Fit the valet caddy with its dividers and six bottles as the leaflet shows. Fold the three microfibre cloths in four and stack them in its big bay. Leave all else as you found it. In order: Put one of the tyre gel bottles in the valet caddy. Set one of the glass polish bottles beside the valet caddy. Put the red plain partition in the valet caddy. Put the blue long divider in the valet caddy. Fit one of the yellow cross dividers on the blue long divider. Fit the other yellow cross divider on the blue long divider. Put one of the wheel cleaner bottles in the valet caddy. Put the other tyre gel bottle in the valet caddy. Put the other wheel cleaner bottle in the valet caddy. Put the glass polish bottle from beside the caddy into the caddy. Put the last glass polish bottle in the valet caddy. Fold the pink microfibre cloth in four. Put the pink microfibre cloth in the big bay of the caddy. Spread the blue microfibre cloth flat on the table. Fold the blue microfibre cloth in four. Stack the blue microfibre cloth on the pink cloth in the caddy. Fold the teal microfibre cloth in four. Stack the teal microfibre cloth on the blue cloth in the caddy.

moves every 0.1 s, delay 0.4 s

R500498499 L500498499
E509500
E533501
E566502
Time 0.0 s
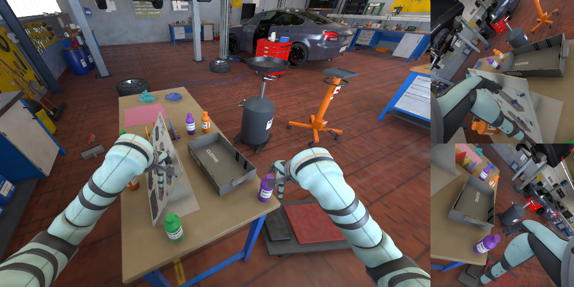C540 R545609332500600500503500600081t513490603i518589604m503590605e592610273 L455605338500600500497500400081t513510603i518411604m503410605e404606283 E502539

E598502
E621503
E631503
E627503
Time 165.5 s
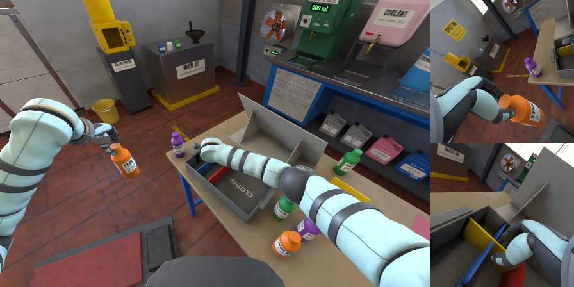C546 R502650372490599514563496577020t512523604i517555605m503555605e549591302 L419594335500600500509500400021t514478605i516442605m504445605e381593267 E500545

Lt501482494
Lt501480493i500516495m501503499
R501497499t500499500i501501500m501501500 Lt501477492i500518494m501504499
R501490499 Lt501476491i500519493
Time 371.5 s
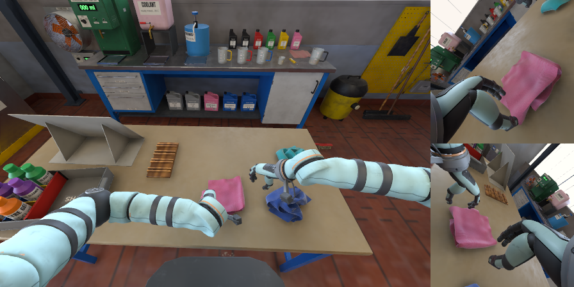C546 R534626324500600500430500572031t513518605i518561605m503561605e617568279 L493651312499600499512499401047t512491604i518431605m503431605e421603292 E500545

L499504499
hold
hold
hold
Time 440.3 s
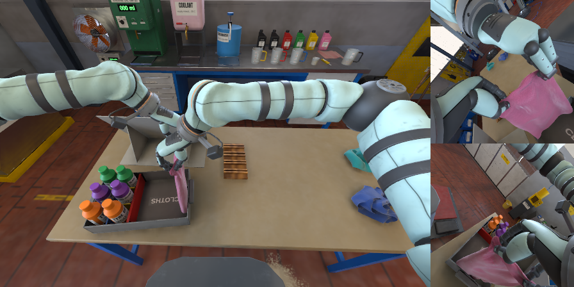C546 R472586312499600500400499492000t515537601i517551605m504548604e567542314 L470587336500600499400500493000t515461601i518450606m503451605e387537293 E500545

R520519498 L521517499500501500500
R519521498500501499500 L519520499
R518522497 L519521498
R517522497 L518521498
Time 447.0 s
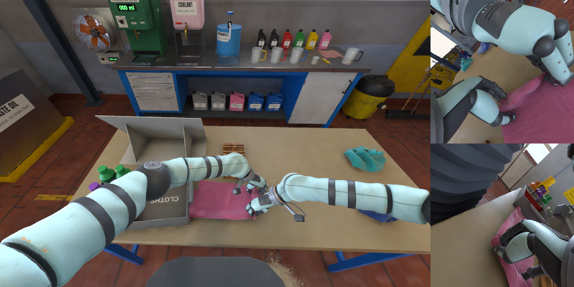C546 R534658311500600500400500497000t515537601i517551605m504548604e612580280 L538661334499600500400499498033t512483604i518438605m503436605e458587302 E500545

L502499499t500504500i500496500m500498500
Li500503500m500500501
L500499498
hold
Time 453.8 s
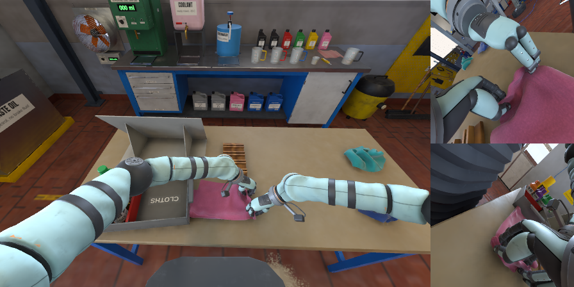C546 R534658311500600500400500497000t516537602i518550605m505548605e612580280 L528662332500600500400500498000t515465602i518451605m505453604e446587305 E500545

Li499525488
Li499525487m501511494
hold
L498501500t504470482i499525487m501512494
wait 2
Li499526487
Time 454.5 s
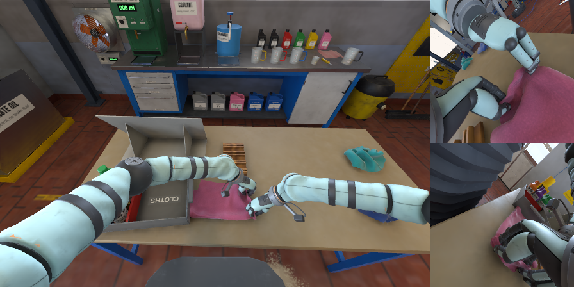C546 R534658311500600500400500497000t516537602i518550605m505548605e612580280 L528661332500600500400500498000t514465602i517452605m503454604e446586305 E500545

Lt504469482
R499497499 L499499499i498526486
R499494499 L499496500
R498491499 L500491501t504468481
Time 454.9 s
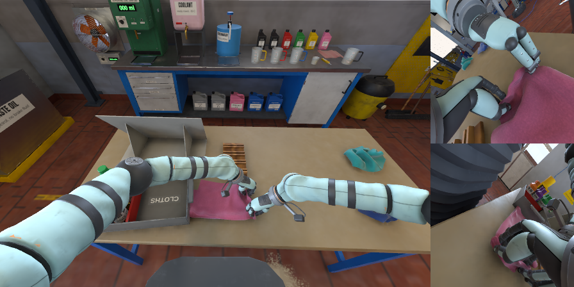C546 R534658311500600500400500497000t516537602i518550605m505548605e612580280 L528661332500600500400500498000t514465603i517452606m501455604e446586305 E500545

R498489499 L502487501m503511494
R498489499 L502486500
R497489498 L502486500i497527485
R497488499 L502485501m504512494
R498488499 L502485500t503468480
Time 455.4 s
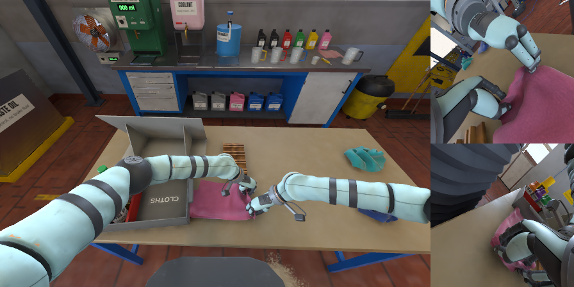C546 R534656310500600500400500497000t516537602i518550605m505548605e613578280 L529659333500600500400500498000t515465603i518452606m501455604e446584306 E500545

R498491499 L501488500
R498494499 L501492500
R499496499 L500495500
hold
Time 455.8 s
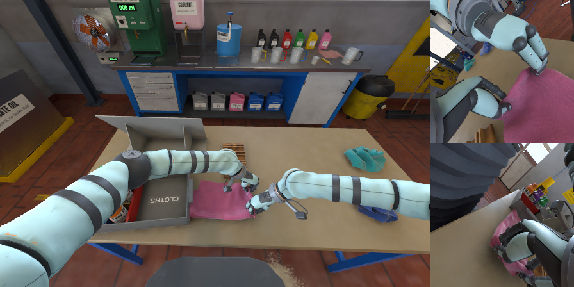C546 R533652310500600500400500497000t516537602i518551605m505548605e613576281 L530654333500600500400500498000t515465603i518452606m501455604e445582307 E500545

L499498499501499500500
hold
L499499499500500500500
hold
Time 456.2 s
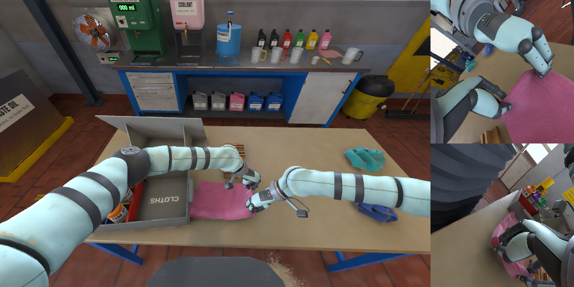C546 R533649310500600500400500497000t516537602i518551605m505548605e614575281 L531651334500600500400500498000t515465603i518452606m501455605e445580308 E500545

R499498498500501499500
hold
R499499499500500500500
hold
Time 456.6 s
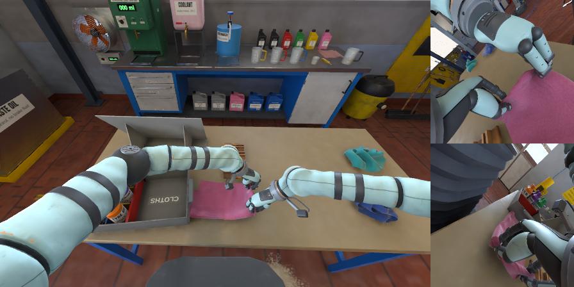C546 R533649310500600500400500497000t516537602i518550605m505548605e614575281 L531651334500600500400500497000t515465603i518452606m501455605e445580308 E500545

hold
R497494499 L498493499
R495488498500499500500 L496488499500499500500
R494484498500498500500 L495483499
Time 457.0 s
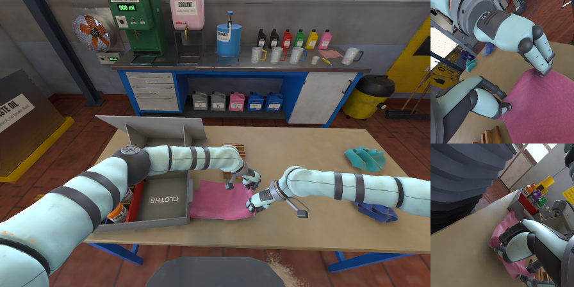C546 R533649310500600500400500498000t516537602i518550605m505548605e614575281 L531651334500600500400500497000t515465603i518452606m501455605e445580308 E500545

R494482498 L495480499500499499500
R493481498500499500500 L495479499500498499500
R492480499500498499500 L494478499e492482506
R491479499 L492478499500499500500
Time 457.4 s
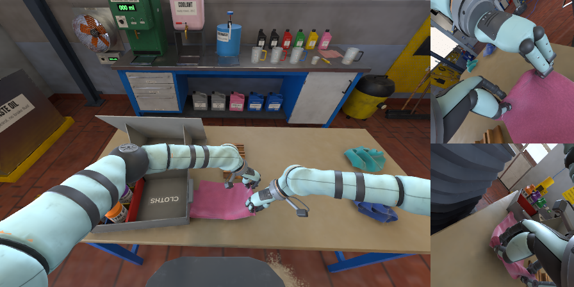C546 R532646310500600500400500496000t516537602i518550605m505548605e613573282 L530648334499600500400499496000t515465603i518452606m501455605e443577310 E500545

R491480498500499500500 L491479499
R490480498e497487508 L490479499500499500500
R490480499e495488509 L489479499
R490480499499499500500 L489479500
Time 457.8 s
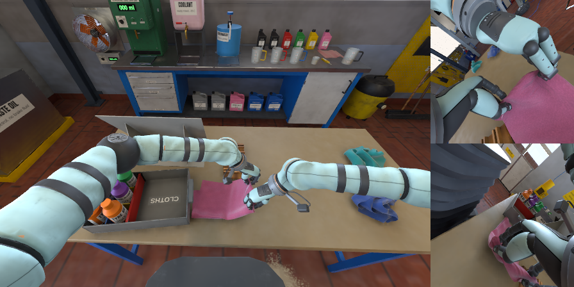C546 R529638310501600500400501494000t516537602i518550605m505548605e613569284 L528639334500600501400500494000t515465603i518452606m501455605e439569312 E500545

R490480499 L489479500499499500500
R490482499 L490481499
R492485498 L492484499
R494488498 L494487499
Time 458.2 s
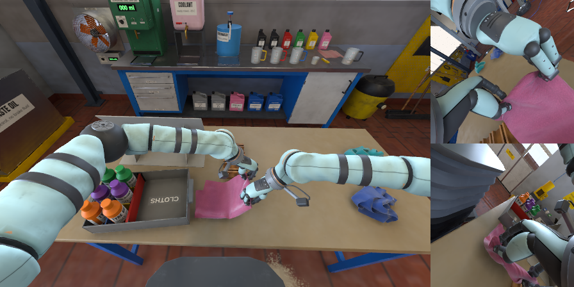C546 R526631310500600500400500494000t516537602i518550605m505548605e612565287 L524631334500600501400500493000t515465603i518452606m501455605e435564313 E500545

R495490499 L495490499
R497494499500499500500 L497494499
hold
hold
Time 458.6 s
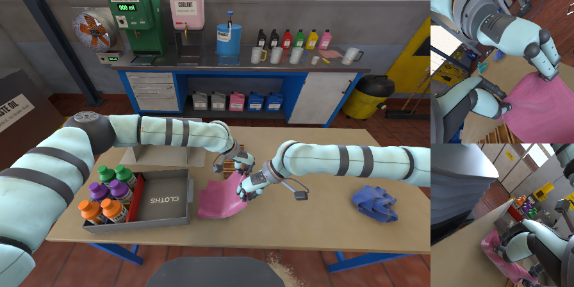C546 R522623310500600500400500493000t516537602i518550605m505548605e611560290 L520623334500600500400500493000t515465603i518452606m501455605e429558314 E500545

hold
R499499498 L499498499
hold
hold
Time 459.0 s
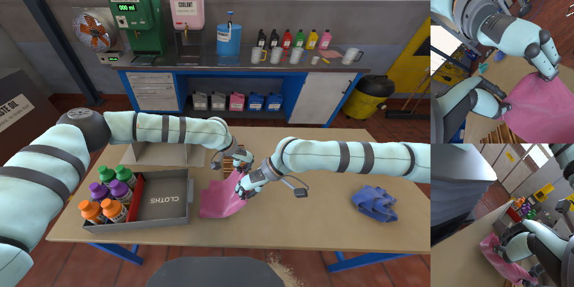C546 R521621310500600499400500492000t516537602i518550605m505548605e610560290 L519621334500600500400500493000t515465603i518452606m501455605e429558314 E500545

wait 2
R496493499 L496493500
R493487499 L493487500
R491483499501500500500 L491482500
R489480499 L489479499
R488477499 L488477500500499500500
R488476499 L488475500
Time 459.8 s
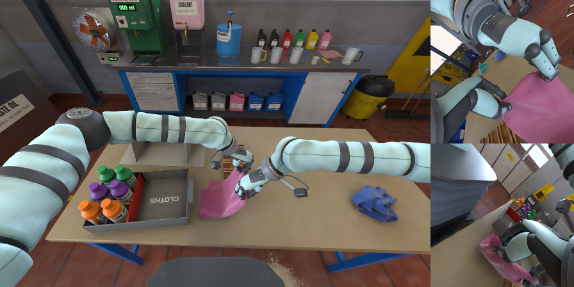C546 R521620310500600499400500492000t516537602i518550605m505548605e610559291 L519620334500600500400500493000t515465603i518452606m501455605e428557314 E500545

R488476499 L488475500
R487476499 L487475500
R487476499 L487475500
R488476500 L487475501
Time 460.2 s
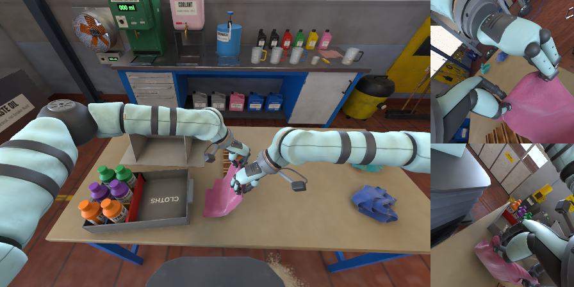C546 R517612311500600500400500492000t516537602i518550605m505548605e608555293 L515612334500600500400500492000t515465603i518452606m501455605e423552313 E500545

R488477500 L488475500e490485496
R487477499 L488475500e489483495
R487476499 L487475500e490486496
R488476500 L487476500500499500500
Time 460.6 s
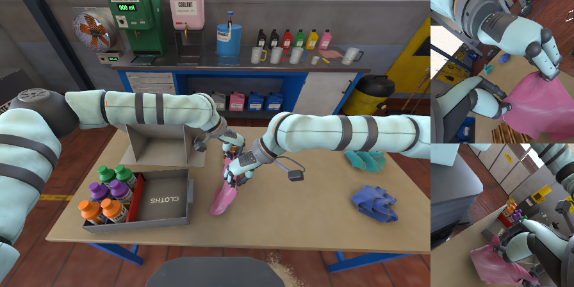C546 R511601311500600500400500492000t516537602i518550605m505548605e603548297 L509601335500600500400500492000t515465603i518452606m501455605e417544311 E500545

R489479500 L489478501
R490481500 L490480501
R493485499 L492484500
R495489499 L495488499
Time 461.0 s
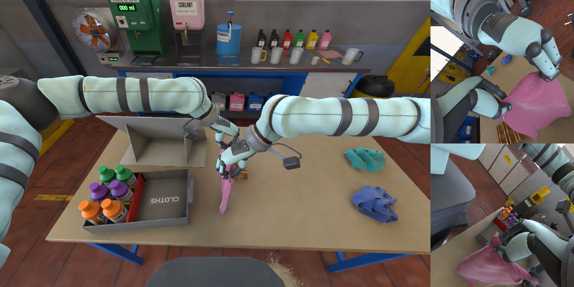C546 R506592311500600500400500492000t516537602i518550605m505548605e600543300 L504592335500600500400500492000t515465603i518452606m501455605e413539310 E500545

L498493499
hold
R500499498
hold
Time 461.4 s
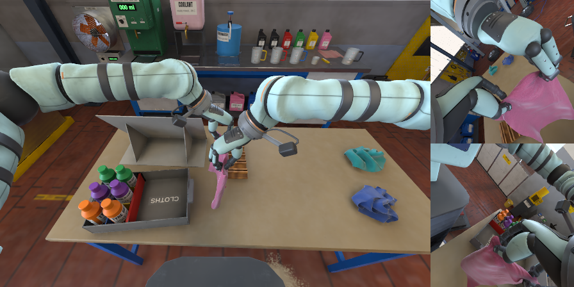C546 R502583312500600500400500492000t516537602i518550605m505548605e596538302 L500583335500600500400500491000t515465603i518452606m501455605e409534307 E500545

hold
hold
hold
hold
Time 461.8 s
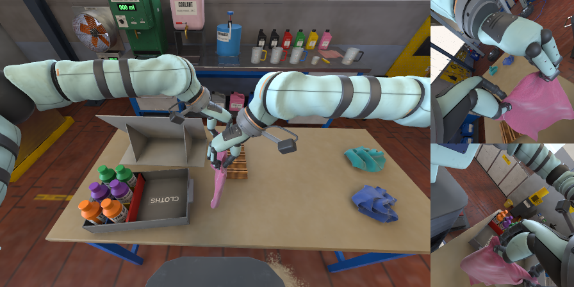C546 R501582312500600500400500492000t516537602i518550605m505548605e596538302 L499583335500600500400500491000t515465603i518452606m501455605e409534307 E500545

hold
hold
hold
hold
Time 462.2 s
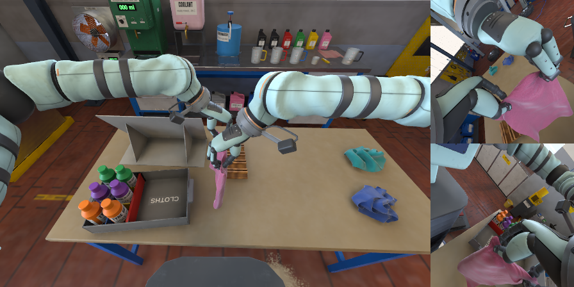C546 R501582312500600500400500492000t516537602i518550605m505548605e596538302 L499583335500600500400500491000t515465603i518452606m501455605e409534307 E500545

hold
hold
hold
hold
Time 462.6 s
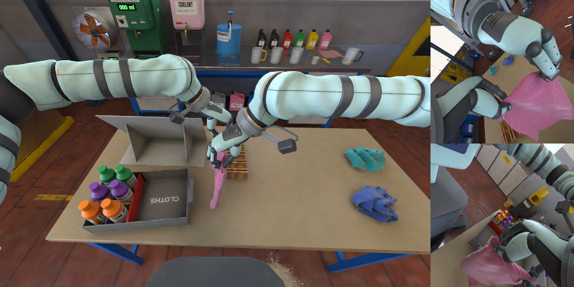C546 R501582312500600500400500492000t516537602i518550605m505548605e596538302 L499583335500600500400500491000t515465603i518452606m501455605e409534307 E500545

hold
hold
hold
hold
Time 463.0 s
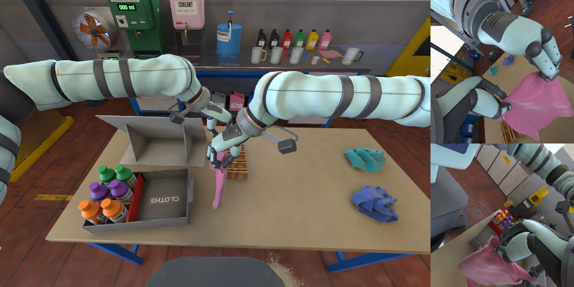C546 R501582312500600500400500492000t516537602i518550605m505548605e596538302 L499583335500600500400500491000t515465603i518452606m501455605e409534307 E500545

hold
hold
hold
hold
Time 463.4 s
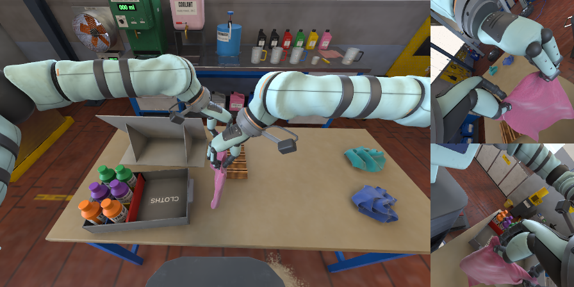C546 R501582312500600500400500492000t516537602i518550605m505548605e596538302 L499583335500600500400500491000t515465603i518452606m501455605e409534307 E500545

R496500496 L495499496500501500500
R490501492500501500500 L490499492500502500500
R486501489500502500500 L487500489500503500500
R485502487500503500500 L486502486500504500500
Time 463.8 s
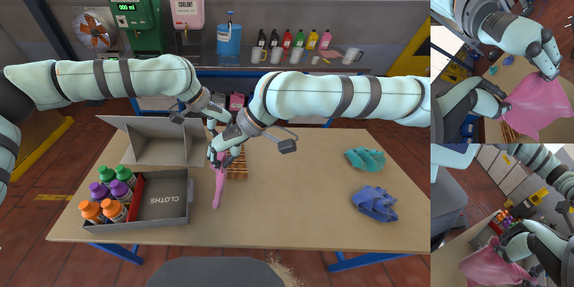C546 R501582312500600500400500492000t516537602i518550605m505548605e596538302 L499583335500600500400500491000t515465603i518452606m501455605e409534307 E500545

R492506487500503500500 L496506487500503500500
R503511489500503500500 L508511490500502500500
R514512492 L517512494
R520512495 L521511496500501501500
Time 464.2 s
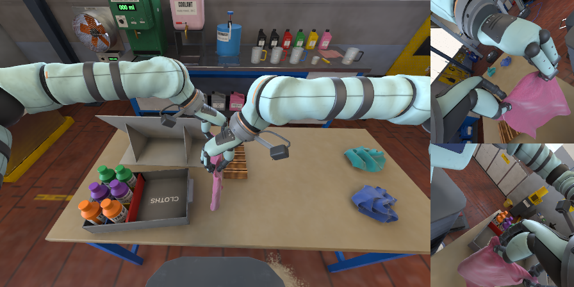C546 R497583309500600500400500494000t516537602i518550605m505548605e593537304 L495583332500600500400500495000t515465603i518452606m501455605e405535306 E500545

R521512497 L521511497
R520512496500501500500 L520511497500501500500
R518512496 L518512497
R517513496 L517512497
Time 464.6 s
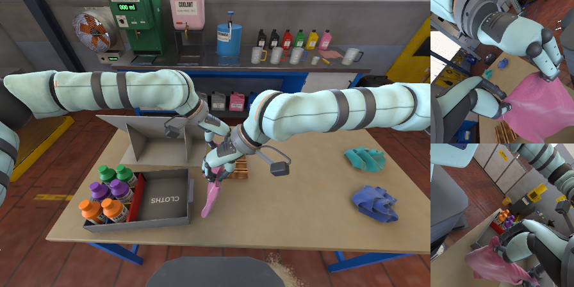C546 R501589305500600500400500498000t516537602i518550605m505548605e596539302 L500589329500600500400500498000t515465603i518452606m501455605e409538308 E500545

R517513496 L517512497
R518513497500501500500 L518512497
R518513497 L518513497500501499500
R517514497 L518513497e517507504
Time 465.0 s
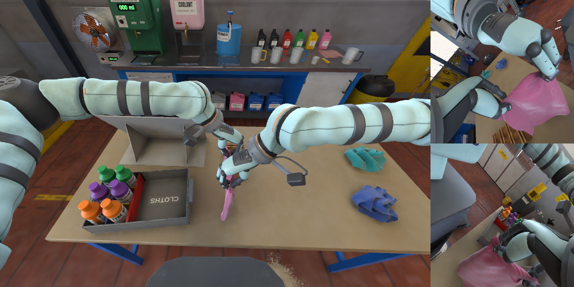C546 R509595304500600500400500499000t516537602i518550605m505548605e604543297 L509595328499600500400499499000t515465603i518452606m501455605e416541311 E500545

R516514497 L517514498e519507504
R516514497 L516514498501500500500
R515516498 L515514498
R515516498 L514515498
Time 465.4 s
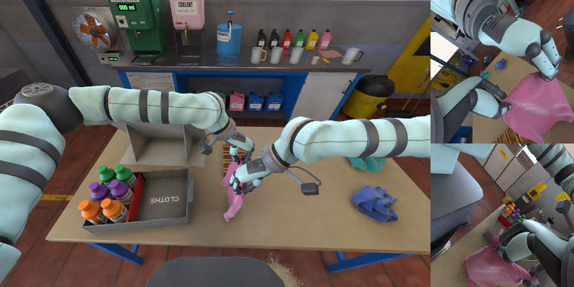C546 R516601303499600500400499500000t516537602i518551605m505548605e609546292 L516601327500600499400500500000t515465603i518452606m501455605e422544313 E500545

R514516498 L514516498500500500500
R514516498501501499500 L514516499
R513517499 L513516499
R512518499 L512517499
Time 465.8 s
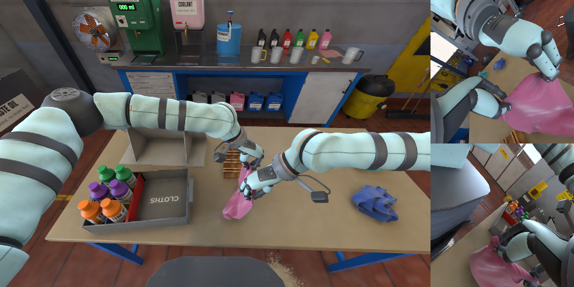C546 R523608303499600500400499500000t516537602i518551605m505548605e614549286 L523607326500600500400500500000t515465603i518452606m501455605e429547314 E500545

R512518499 L512517499
R512517499500500500500 L512517499
R512518499 L512518499
R511518498e503504494 L511518499
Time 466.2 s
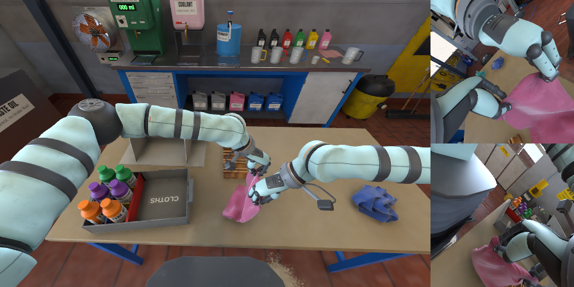C546 R530616303500600501400500500000t516537602i518551605m505548605e618552281 L530616326500600500400500500000t515465603i518452606m501455605e437553315 E500545

R511518498 L511518499
R510518499 L510518499
R510520499 L509519499
R509519499 L509518499
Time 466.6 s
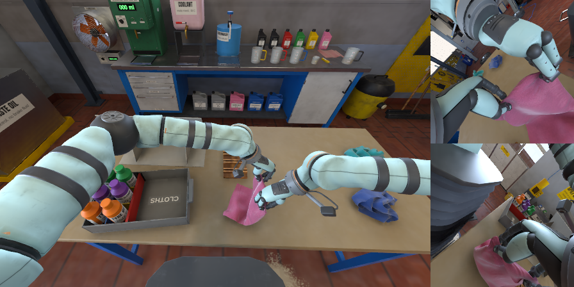C546 R536625303499600500400499500000t516537602i518551605m505548605e621556277 L536624326500600500400500500000t515465603i518452606m501455605e443559314 E500545

R509519499 L510519499
R509519499 L510519499
R510519498 L509519499
R510519498 L509519499
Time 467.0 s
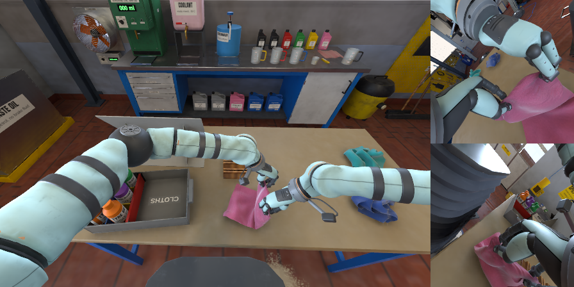C546 R541634303500600500400500500000t516537602i518551605m505548605e622559274 L541634326500600500400500501000t515465603i518452606m501455605e449567312 E500545

R509519499 L510519499
R509519499 L510518499
R509519499 L510518499
R509518499 L509518499
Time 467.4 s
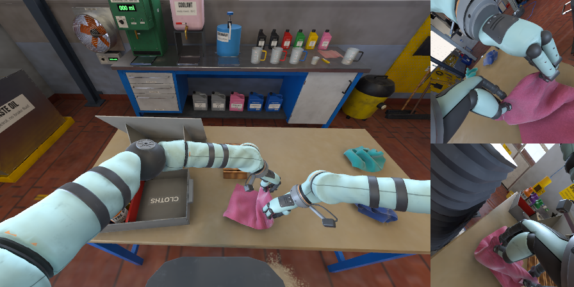C546 R546645303500600500400500500000t516537602i518551605m505548605e622564271 L546644327500600500400500501000t515465603i518452606m501455605e457576307 E500545

R509517498 L508517499
R507514498 L507514499
R505510499 L506510499
R504507499 L504507499
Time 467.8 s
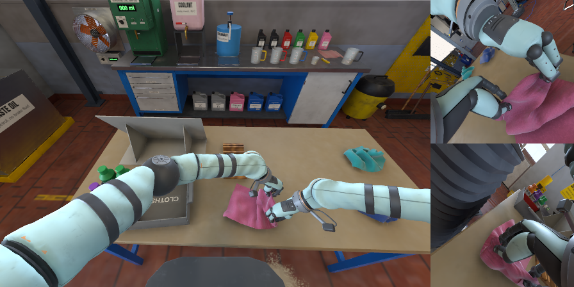C546 R550653303499600500400499500000t516537602i518551605m505548605e622568270 L550653327500600500400500501000t515465603i518452606m501455605e464581303 E500545

R501503499
R499500499 L499499499
hold
R499499499
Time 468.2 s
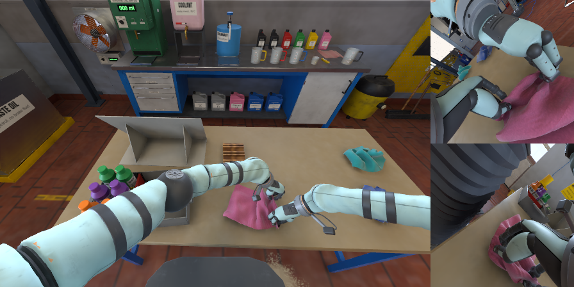C546 R553659303500600500400500501000t516537602i518551605m505548605e622572269 L554659327500600500400500501000t515465603i518452606m501455605e472586296 E500545

hold
hold
R500494498 L500494498
R501490497 L501490498500501500500
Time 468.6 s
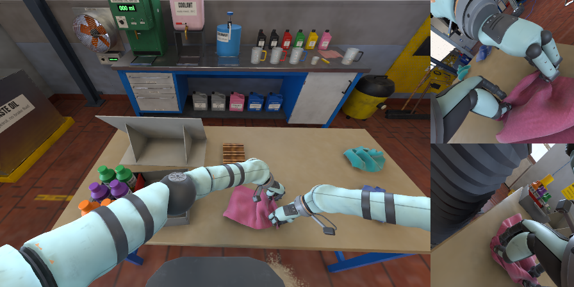C546 R554660303500600500400500500000t516537602i518551605m505548605e622572269 L554660327500600500400500500000t515465603i518452606m501455605e474587294 E500545

L500492498
R499497498
hold
hold
B500499500
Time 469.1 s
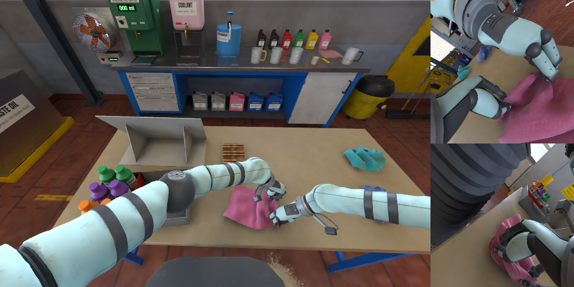C546 R554658303500600500400500501000t516537602i518551605m505548605e622571268 L555658326500600500400500501000t515465603i518452606m501455605e473586295 E500545

B500492500
B500480500
B499467500
B499456499
B499449499
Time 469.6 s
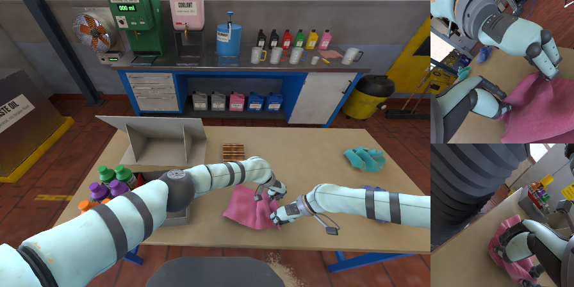C546 R554658303500600500400500500000t516537602i518551605m505548605e623571268 L555658326500600500400500501000t515465603i518452606m501455605e473586295 E500545

B499445499
B499446499
B499452499
B499461499
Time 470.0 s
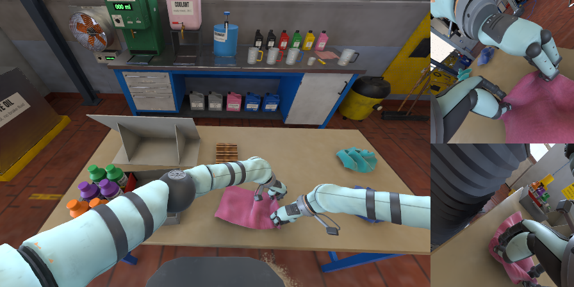C546 R556657302500600500400500500000t516537602i518551605m505548605e628571267 L556657326500600500400500501000t515465603i518452606m501455605e478586295 E500545

R494497499500500499500 B500472500
B500486500
hold
hold
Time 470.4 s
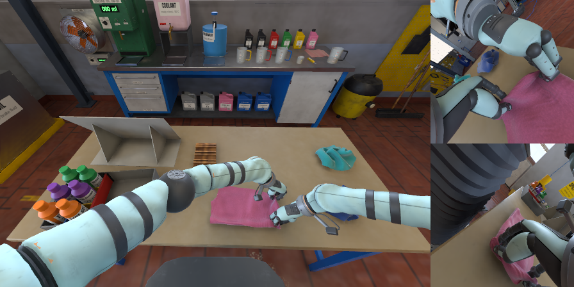C546 R553658303499600500400499500000t516537602i518551605m505548605e622570268 L553658326499600500400499501000t515465603i518452606m501455605e472586296 E500545

hold
hold
hold
hold
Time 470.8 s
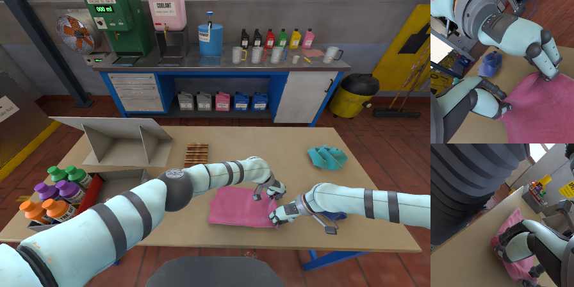C546 R553658303500600500400500501000t516537602i518551605m505548605e620570268 L553658326499600500400499501000t515465603i518452606m501455605e470586296 E500545

hold
hold
hold
hold
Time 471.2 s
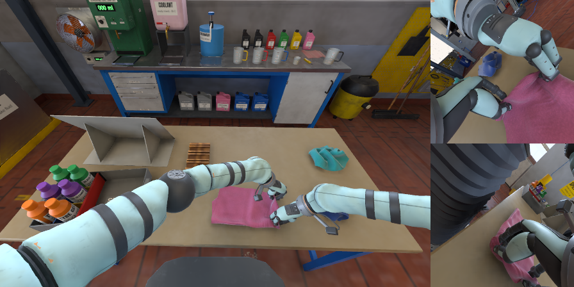C546 R555658303500600500400500501000t516537602i518551605m505548605e623570268 L555657326500600500400500501000t515465603i518452606m501455605e474586295 E500545

hold
hold
hold
hold
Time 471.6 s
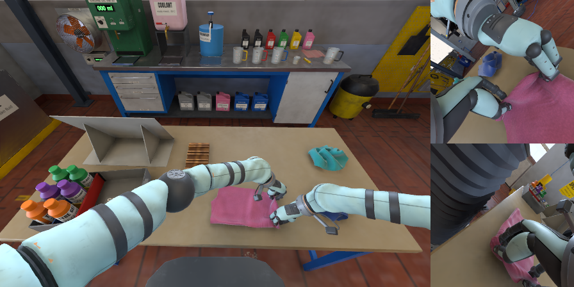C546 R554658303500600500400500501000t516537602i518551605m505548605e622570268 L554658326500600500400500501000t515465603i518452606m501455605e473586295 E500545

hold
hold
hold
R495504499 L495504499
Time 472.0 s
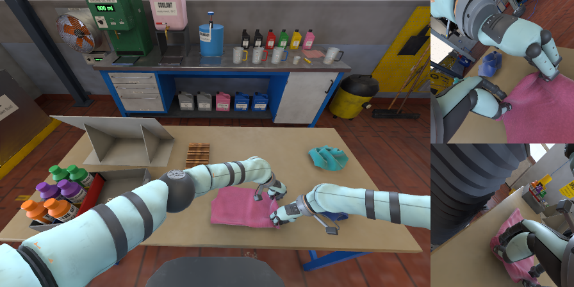C546 R554658303500600500400500501000t516537602i518551605m505548605e622570268 L554658326500600500400500501000t515465603i518452606m501455605e473586295 E500545

R492510499 L492510499500499499500
R494507499 L493507499
hold
hold
